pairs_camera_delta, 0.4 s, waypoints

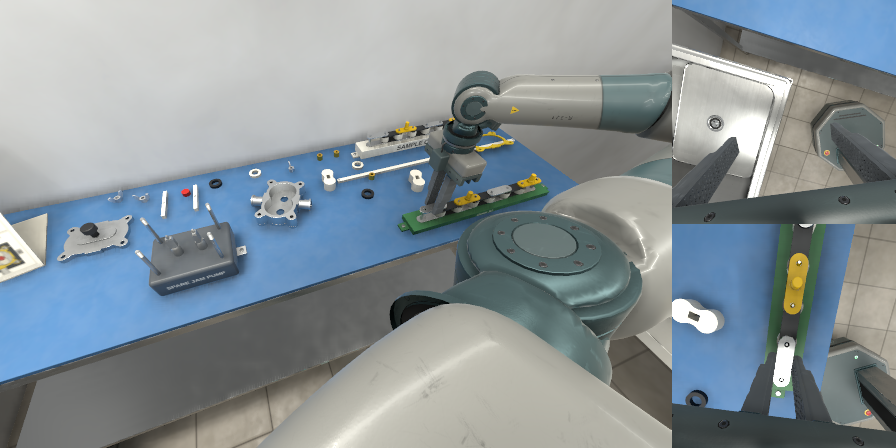R 240 -47 661, 0 65 76, 33 72 -62, 22. L -618 239 90, 0 65 76, 72 -53 45, 128. Base. Head -44 49. Camera 530, 0 -65 -76

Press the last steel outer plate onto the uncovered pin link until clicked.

R: position x=+0 y=+5 z=+5 rotation rx=+0.1 ry=+0.0 rz=+0.0 grip=-21 | L: position x=+0 y=+0 z=+0 | base forward=+0 left=+0 turn_left=+0.0 | head pan=+0.1 tilt=+0.0
